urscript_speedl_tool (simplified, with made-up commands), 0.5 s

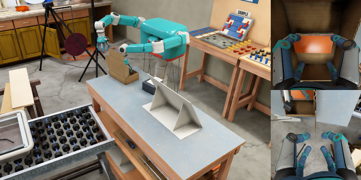R -271 838 1951, 9 99 -7, -100 9 3, 40, tips 0 -27 123, 26 0 123, 0 27 123, -26 0 123. L -94 1006 1876, 0 100 -1, 6 1 100, 94, tips 0 54 124, 54 0 123, 0 -54 123, -54 0 123. Base. Camera 1067, 0 54 84, 100 0 0

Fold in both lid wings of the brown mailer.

right: speedl(in_tool([0.000, 0.000, 0.000, 0.00, 0.00, 0.00]), a=5)
right: rq_move(174)
right: set_thumb([0.000, 0.000, 0.000])
right: set_index([0.000, 0.000, 0.000])
right: set_middle([0.000, 0.000, 0.000])
right: set_ring([0.000, 0.000, 0.000])
left: speedl(in_tool([-0.125, -0.106, -0.178, -0.07, 0.05, -0.03]), a=5)
left: rq_move(130)
left: set_thumb([0.000, -0.013, 0.000])
left: set_index([-0.031, 0.000, 0.000])
left: set_middle([0.000, 0.032, 0.000])
left: set_ring([0.031, 0.000, 0.000])
set_base([0.000, 0.000, 0.000])
